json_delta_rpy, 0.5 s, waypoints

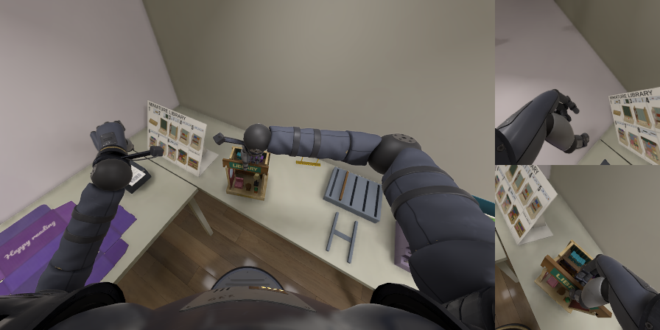R 512 9 224, -16 11 -98, 99 -2 -16, 4, tips 15 36 125, 20 56 125, 4 54 125, -12 51 122, -28 52 109. L 529 399 350, 62 35 -70, -61 -35 -71, 28, tips 14 -18 124, 15 -76 126, 6 -44 74, -10 -40 66, -21 -39 60. Base. Head 0 52. Camera 125 0 723, 61 0 -79, 0 -100 0

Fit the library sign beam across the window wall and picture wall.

{"right": {"position": {"x": -0.5, "y": -1.0, "z": -5.4}, "rotation": {"roll": -2.4, "pitch": 0.4, "yaw": 0.0}, "grip": 0.00, "thumb": {"thumb_x": 0.0, "thumb_y": 14.0, "thumb_z": -5.0}, "index": {"index_x": 0.0, "index_y": -11.0, "index_z": -4.0}, "middle": {"middle_x": 1.0, "middle_y": -2.0, "middle_z": 0.0}, "ring": {"ring_x": 0.0, "ring_y": -1.0, "ring_z": -1.0}, "little": {"little_x": 0.1, "little_y": 0.0, "little_z": 0.0}}, "left": {"position": {"x": 0.0, "y": -0.1, "z": 0.0}, "grip": 0.28, "thumb": {"thumb_x": 0.1, "thumb_y": 0.0, "thumb_z": 0.0}, "index": {"index_x": 0.4, "index_y": 0.5, "index_z": 0.0}, "middle": {"middle_x": 0.0, "middle_y": -0.1, "middle_z": -0.3}, "ring": {"ring_x": 0.0, "ring_y": -0.1, "ring_z": 0.0}, "little": {"little_x": 0.3, "little_y": 0.1, "little_z": 0.0}}}
